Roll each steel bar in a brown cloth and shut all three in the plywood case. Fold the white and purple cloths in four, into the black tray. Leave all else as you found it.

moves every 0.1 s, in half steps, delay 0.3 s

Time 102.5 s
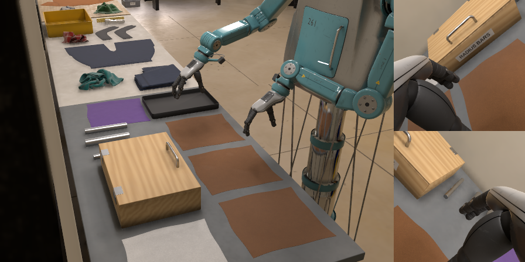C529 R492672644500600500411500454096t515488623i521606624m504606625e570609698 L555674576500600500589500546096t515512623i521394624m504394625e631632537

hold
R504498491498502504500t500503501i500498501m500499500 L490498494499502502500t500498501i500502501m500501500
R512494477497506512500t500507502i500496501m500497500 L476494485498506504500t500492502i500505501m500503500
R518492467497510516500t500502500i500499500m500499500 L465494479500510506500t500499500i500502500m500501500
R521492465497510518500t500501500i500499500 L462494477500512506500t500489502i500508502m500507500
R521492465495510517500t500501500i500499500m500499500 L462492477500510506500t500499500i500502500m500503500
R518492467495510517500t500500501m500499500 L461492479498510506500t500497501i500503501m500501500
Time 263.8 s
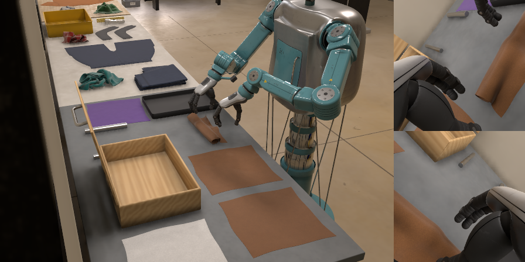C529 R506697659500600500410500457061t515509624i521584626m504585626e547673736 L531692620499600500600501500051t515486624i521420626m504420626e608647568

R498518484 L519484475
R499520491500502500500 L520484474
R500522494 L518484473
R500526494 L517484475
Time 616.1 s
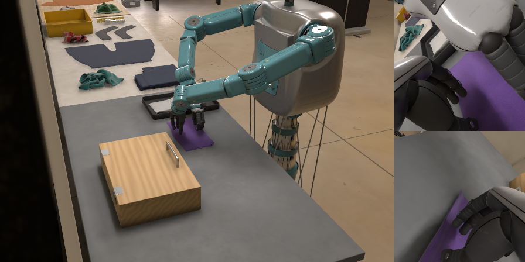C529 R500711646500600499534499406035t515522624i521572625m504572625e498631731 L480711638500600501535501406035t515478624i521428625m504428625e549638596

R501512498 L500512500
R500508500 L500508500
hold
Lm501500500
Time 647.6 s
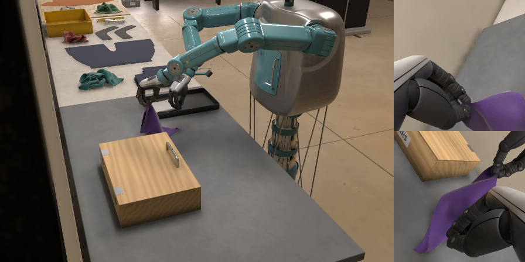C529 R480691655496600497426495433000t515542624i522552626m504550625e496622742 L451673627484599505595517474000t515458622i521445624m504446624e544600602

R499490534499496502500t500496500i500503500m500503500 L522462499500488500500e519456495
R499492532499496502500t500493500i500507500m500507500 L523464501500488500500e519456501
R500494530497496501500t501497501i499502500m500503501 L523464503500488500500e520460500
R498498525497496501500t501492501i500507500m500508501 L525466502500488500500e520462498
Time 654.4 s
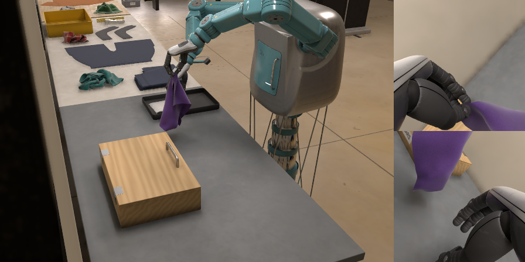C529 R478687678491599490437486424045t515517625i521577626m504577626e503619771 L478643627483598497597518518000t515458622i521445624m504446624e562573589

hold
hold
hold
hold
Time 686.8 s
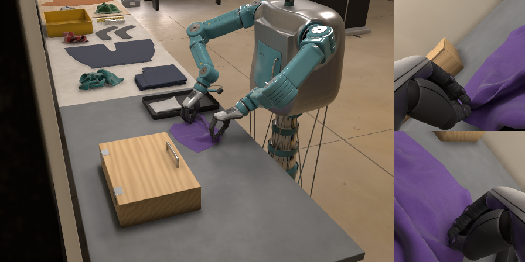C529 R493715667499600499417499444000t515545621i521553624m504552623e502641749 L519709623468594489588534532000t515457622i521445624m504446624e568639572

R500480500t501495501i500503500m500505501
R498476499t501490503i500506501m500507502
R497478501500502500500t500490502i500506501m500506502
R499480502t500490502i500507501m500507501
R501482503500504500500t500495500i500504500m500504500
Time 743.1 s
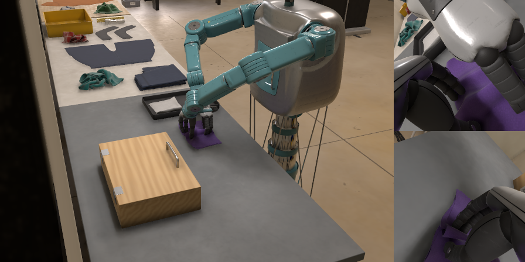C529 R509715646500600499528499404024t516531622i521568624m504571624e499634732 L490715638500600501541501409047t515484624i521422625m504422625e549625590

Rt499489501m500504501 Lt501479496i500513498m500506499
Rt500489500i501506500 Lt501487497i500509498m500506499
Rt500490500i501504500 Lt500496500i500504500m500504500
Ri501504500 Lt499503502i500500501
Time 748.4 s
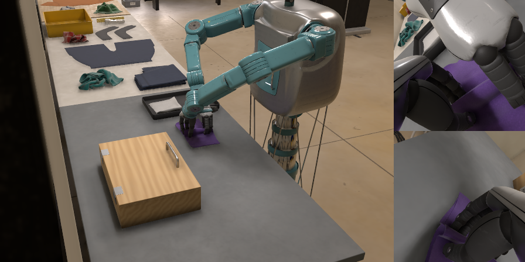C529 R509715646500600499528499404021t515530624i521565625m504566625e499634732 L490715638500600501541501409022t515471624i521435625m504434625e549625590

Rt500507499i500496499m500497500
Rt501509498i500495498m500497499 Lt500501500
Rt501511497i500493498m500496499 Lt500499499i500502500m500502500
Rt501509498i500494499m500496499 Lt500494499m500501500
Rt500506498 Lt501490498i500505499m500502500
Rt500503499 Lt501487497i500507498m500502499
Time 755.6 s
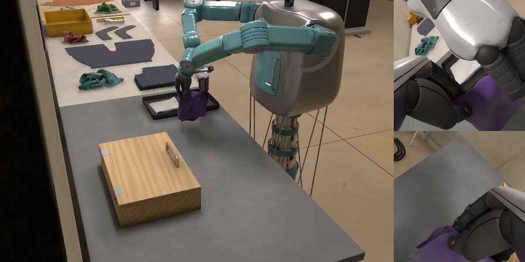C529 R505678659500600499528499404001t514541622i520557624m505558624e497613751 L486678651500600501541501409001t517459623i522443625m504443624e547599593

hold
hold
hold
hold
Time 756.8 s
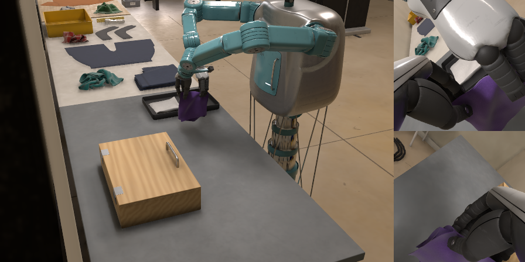C529 R505678659500600499528499404001t514541622i520557624m505558624e497613751 L486678651500600501541501409001t517459623i522443625m504443624e547599593

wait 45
B499497500
B497489500
B493479500
B490468500
B487459500
B485452500
B483446500
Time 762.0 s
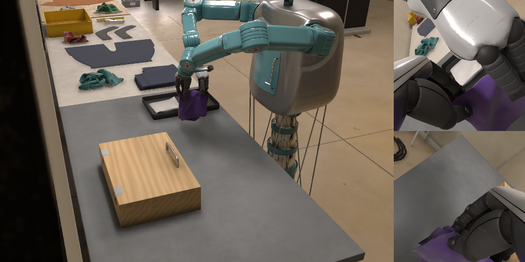C529 R505678663500600500528500404001t514541622i520557624m505558624e496613756 L486678656500600501541501409001t517459623i522443625m504443624e547599598

B482442500
B481440501
B481440501
B481441500
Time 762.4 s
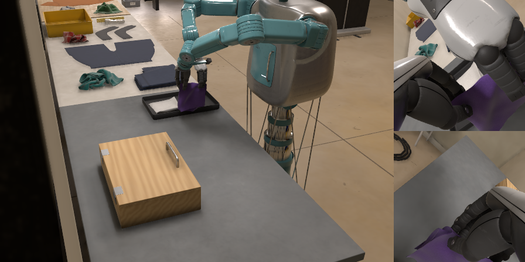C529 R504678689500600499528499404001t514541622i520557624m505558624e495613785 L485678681500600501541501409001t517459623i522443625m504443624e546599627

B482444500
B484449500
B487456500
B489465500
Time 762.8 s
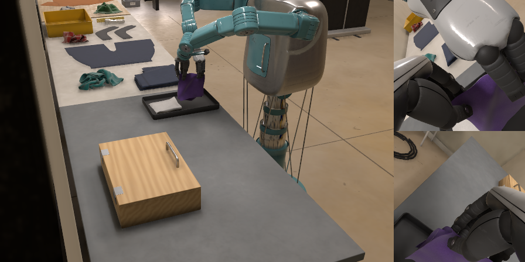C529 R502678718500600499528499404001t514541622i520557624m505558624e494613813 L483678710500600501541501409001t517459623i522443625m504443624e544599655

B492474500
B495484500
hold
hold
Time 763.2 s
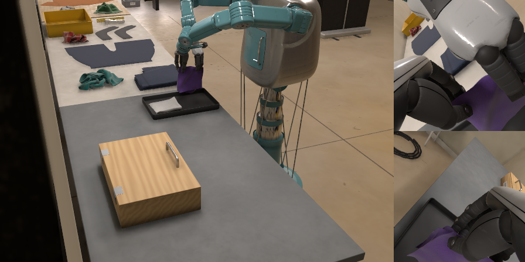C529 R501678738500600499528499404001t514541622i520557624m505558624e493613831 L482678730500600500541500409001t517459623i522443625m504443624e543599672

hold
hold
hold
hold
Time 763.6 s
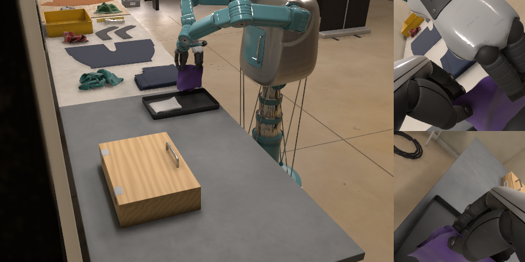C529 R501678740500600499528499404001t514541622i520557624m505558624e493613832 L482678732500600501541501409001t517459623i522443625m504443624e543599674

hold
hold
hold
hold
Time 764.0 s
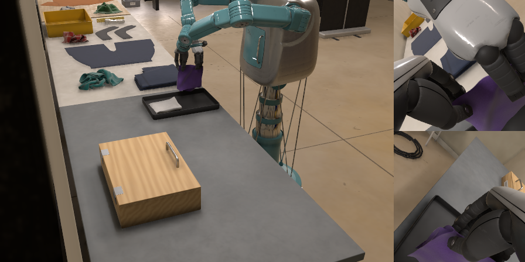C529 R501678740500600499528499404001t514541622i520557624m505558624e492613832 L482678732500600501541501409001t517459623i522443625m504443624e543599674

hold
hold
hold
hold
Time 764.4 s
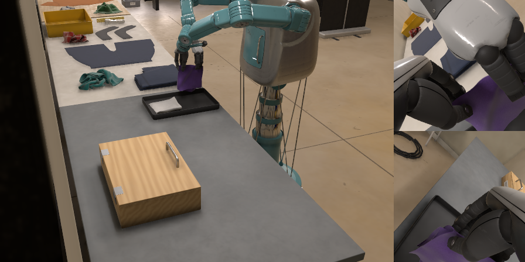C529 R501678740500600499528499404001t514541622i520557624m505558624e492613832 L482678732500600501541501409001t517459623i522443625m504443624e543599674

hold
hold
hold
hold
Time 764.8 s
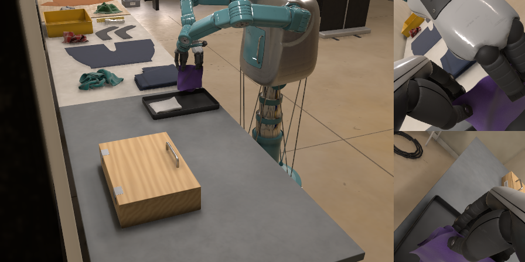C529 R501678740500600499528499404001t514541622i520557624m505558624e492613832 L482678732500600501541501409001t517459623i522443625m504443624e543599674

hold
hold
hold
hold
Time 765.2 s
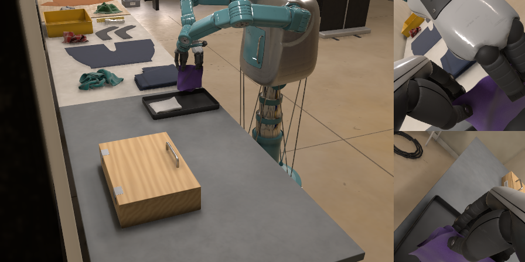C529 R501678740500600499528499404001t514541622i520557624m505558624e492613832 L482678732500600501541501409001t517459623i522443625m504443624e543599674

hold
hold
hold
hold
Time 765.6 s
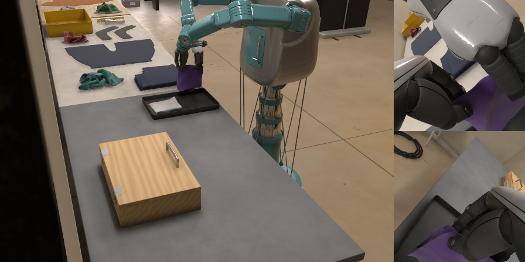C529 R501678740500600499528499404001t514541622i520557624m505558624e492613832 L482678732500600501541501409001t517459623i522443625m504443624e543599674

hold
hold
hold
hold
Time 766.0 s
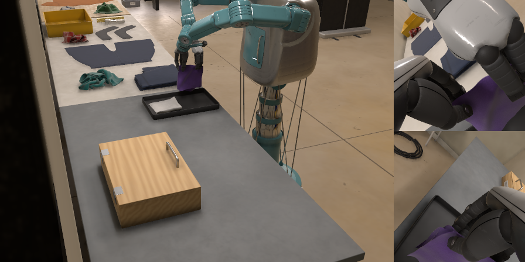C529 R501678740500600499528499404001t514541622i520557624m505558624e492613832 L482678732500600501541501409001t517459623i522443625m504443624e543599674

hold
hold
hold
hold
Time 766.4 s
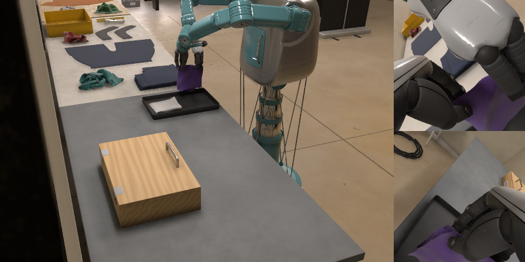C529 R501678740500600499528499404001t514541622i520557624m505558624e492613832 L482678732500600501541501409001t517459623i522443625m504443624e543599674

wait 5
R505508498 L504508500
R508516497 L507516499
R510518496 L509520499e501516492
R509518495502500501500 L506520500e501518492
R507518494 L504518500e497518497
R504520495 L503518499e500518494
R503520497 L500520500498500499500e499520497
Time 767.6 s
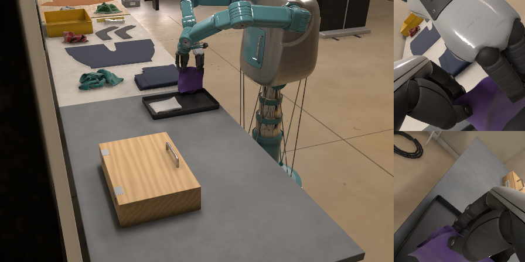C529 R503681739500600499528499404001t514541622i520557624m505558624e492614831 L483681732500600501541501409001t517459623i522443625m504443624e543601673

R502520496 L499520502e498520499
R500522496 L497522501
R498522495 L497522501
R498518495 L496518500
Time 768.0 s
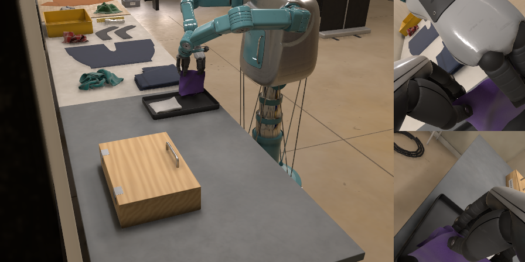C529 R504685738500600500528500404001t514541622i520557624m505558624e492616829 L484685732500600500541500409001t517459623i522443625m504443624e543606672

R500514496 L496514498
R499510491502500501500 L498508495502500501500i499510496
R501506487 L500506489
R503504484502500501500 L501504481504500502500
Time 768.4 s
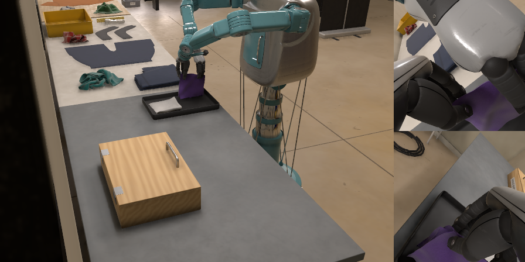C529 R503689737500600500528500404001t514541622i520557624m505558624e492619828 L483689732500600500541500409001t517459623i522443625m504443624e543609673

R503502482504500502500 L502504479
R504502480 L504504476503500503500
R504504480502500501500 L506504476
R504506480502500501500 L506504474504498502500
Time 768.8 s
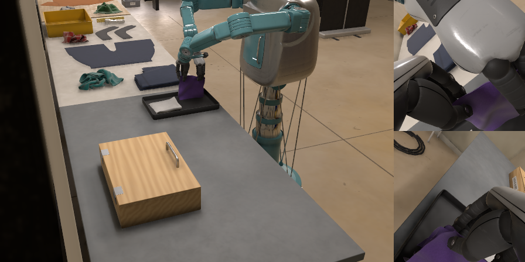C529 R504691734499600502528502404001t514541622i520557624m505558624e492619823 L483691729500600502541502409001t517459623i522443625m504443624e544611670

R505506478504500502500 L506506476
R506508476e502496470 L506508474502500501500
R507510477504500502500 L506510474502502501500
R507510477 L507512473504500502500
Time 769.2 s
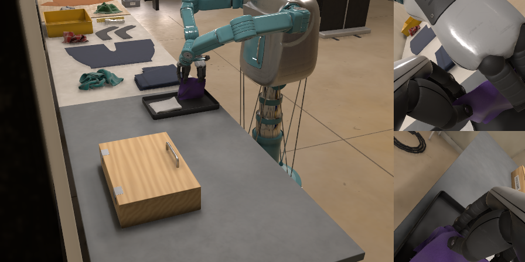C529 R504692730499600504528504404001t514541622i520557624m505558624e492620818 L485692724498600504541505409001t517459623i522443625m504443624e547613665

R507510477502500501500 L506512474
R505506483 L504506484502500501500
L502502494
R500500500500500500500
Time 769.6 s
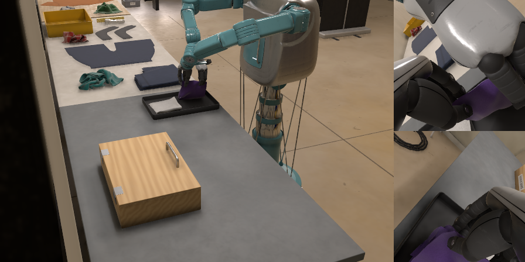C529 R506694726498600506528506404001t514541622i520557624m505558624e492620813 L486694719497600506541506409001t517459623i522443625m504443624e549615662

hold
hold
hold
hold
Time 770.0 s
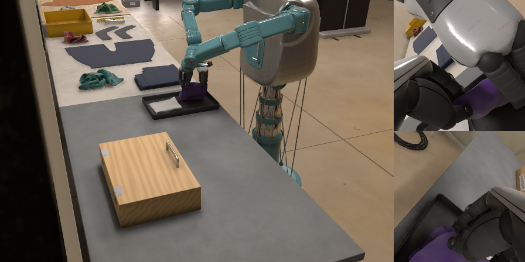C529 R506695724498600507528507404001t514541622i520557624m505558624e493620810 L486694717497600506541507409001t517459623i522443625m504443624e551616660

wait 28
R503500493 L501500492
R504500484502500501500 L505500483502500501500
R507502479 L507500479
R507502479502500501500 L507502479
R505502483 L506502481502500501500
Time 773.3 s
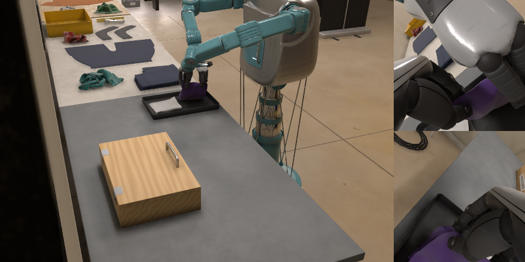C529 R506695723498600507528507404001t514541622i520557624m505558624e493620810 L487694717497600506541507409001t517459623i522443625m504443624e551616660

R505502483502500501500 L506502481
R508506482 L506506481502500501500
R508510482502500501500 L506510481502500501500
R507516483504500502500 L507516479502500501500
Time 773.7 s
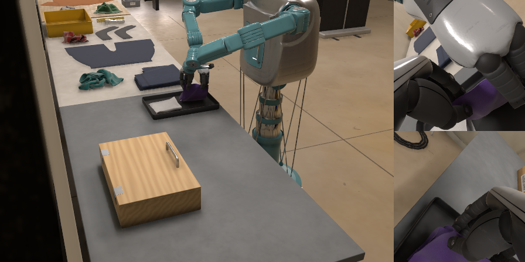C529 R508695719498600508528508404001t514541622i520557624m505558624e494621805 L488695712496600508541508409001t517459623i521443625m504443624e554617657

R507520483 L506520481504500502500
R507520483502500501500 L505522483
R505520483502500501500 L507522483502500501500
R504522484502500501500e509506473 L506520485502500501500
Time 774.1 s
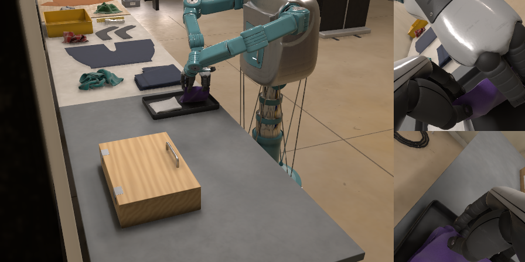C529 R509697715497599510528510405001t514541622i520557624m505558624e495622800 L489697708496599509541510409001t517458623i521443625m504443624e556619654

R506522485502500501500e509508478 L504520484
R504520486e509512484 L504522484502500501500
R505522487502500501500 L505522487
R505522487 L505524487
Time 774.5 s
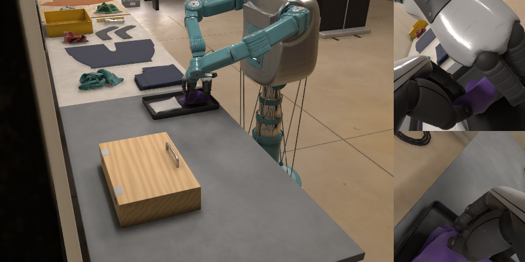C529 R510702711496599512528512405001t514541622i520557624m505558624e497625794 L491702705495599511541512409001t517458623i521443625m504443624e559625653

R505524489 L505524489
R504524491 L505524489502500501500
R504522491 L502522490
R503514493502500501500 L503514493
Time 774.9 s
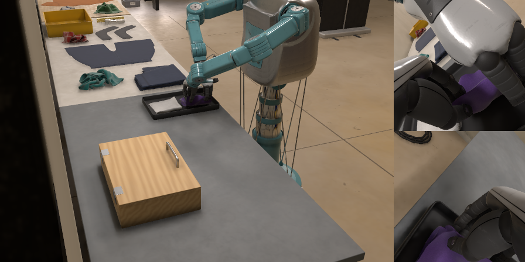C529 R511706709496599513528513405001t514541622i520557624m505558624e499628791 L492706702495599512541513410001t517458623i522443625m504443624e560628652

hold
R500500500500500500500 L500500500
hold
hold
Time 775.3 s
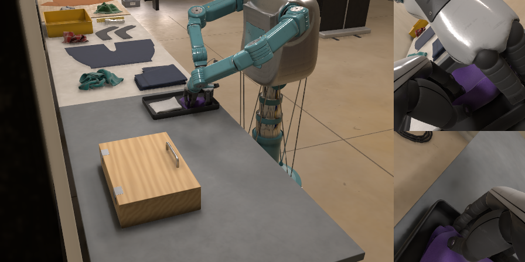C529 R512711707496599514528514405001t514541622i520557624m505558624e501631788 L493710700494599513540514410001t517458623i521443625m504443624e561631652

hold
hold
hold
hold
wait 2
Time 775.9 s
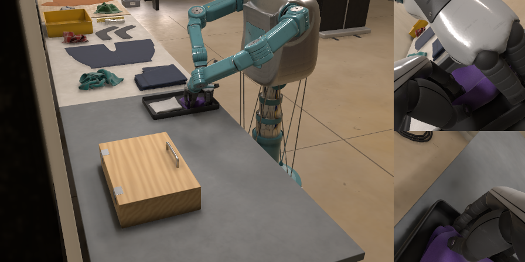C529 R512711707496599513528514405001t514541622i520557624m505558624e501631789 L493710700494599513540514410001t517458623i521443625m504443624e561631652

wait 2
Rt502512496i500491497 Lt500488496i499509497
R500500500498500499500t502507498i500494498m500497499 L500500500498500499500t500493497i499506497m501502499
R501498498t501498500i501500500m500501500 L501498498t499502500i499501499m500499500
R501498498498500499500t501490502i500506501m499505501 L501498498498500499500t499510501i500495500m500494501
R502498496498500499500t501491502i500504501m499503501 L499498497i500496501m500496501
R502496496496500498500t500490502i500506501m500505501 L500496496498500499500t499510501i500494501m500495501
R502494494496500498500t500496500i500502500m500502500 L503494493496500498500t500505500
R504492491496500498500t500497500i500502500m500502500 L505492489494500498500t500503500
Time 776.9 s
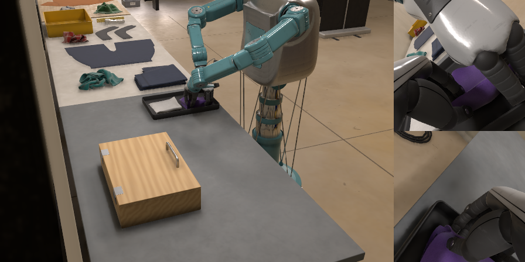C529 R512710707496599512528513405006t515538623i521559625m504559625e501631789 L493710700495599512541513409005t516462623i521442624m504441625e561630652

R505494487496500500500 L505492489494500498500m500499500
R504496484496500500500i500501500m500501500 L505494487496500498500
R504496484494500498500i500501500m500501500 L506498485496500498500i500499500m500499500
R506496485494500498500m500502500 L505498483496500498500
